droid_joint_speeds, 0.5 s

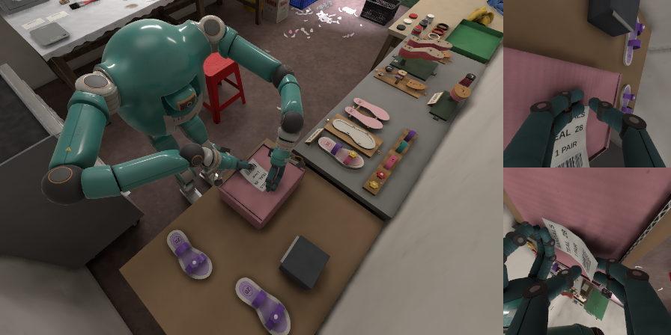R joints 103 67 -84 121 -111 32 68, 503 -14 899, 33 65 -69, -84 -14 -53, 15, tips 0 -17 145, 12 16 147, -12 16 146. L joints 85 40 -44 83 -100 67 -27, 614 -15 891, 21 -60 -77, 13 -77 63, 6, tips 0 11 145, 12 -13 148, -12 -11 148. Torso joints 409. Base. Camera 803 -327 1627, -34 38 -86, 73 68 1

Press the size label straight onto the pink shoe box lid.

[0.00, 0.00, 0.00, -0.01, 0.01, -0.01, -0.01, 0.87, 0.000, 0.000, 0.000, 0.000, 0.000, 0.000, 0.000, 0.000, 0.000, -0.06, 0.07, 0.00, 0.24, -0.05, 0.00, 0.16, 0.91, 0.000, 0.000, 0.000, 0.000, 0.009, -0.005, 0.000, 0.007, -0.004, 0.000, 0.000, 0.000, 0.000]
